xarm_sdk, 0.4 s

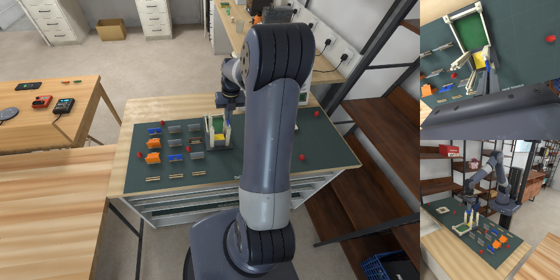R 530 -66 175, -3 0 -100, -12 -99 0, 4. Base. Camera 13 136 747, 58 -14 -80, -23 -97 0
arm.set_servo_cartesian([530.4, -65.9, 174.7, -180.0, 1.6, -7.2])
arm.set_gripper_position(28)
base.move(0.0, 0.0, 0.0)

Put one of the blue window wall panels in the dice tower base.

arm.set_servo_cartesian([530.7, -64.6, 127.6, -190.0, 1.5, -7.3])
arm.set_gripper_position(40)
base.move(0.0, 0.2, 0.0)
